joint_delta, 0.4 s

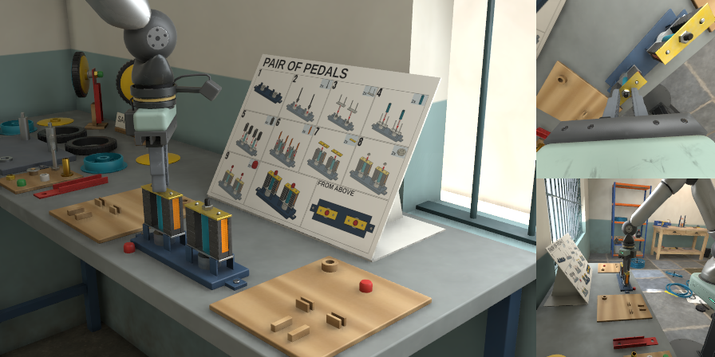R joints 22 28 4 113 -3 39 26, 486 -150 874, 1 0 -100, -67 -74 0, 20. Torso joints 484. Camera -54 -1015 1196, 63 71 -30, 75 -67 -1

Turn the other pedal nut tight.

R609510634500395510062500
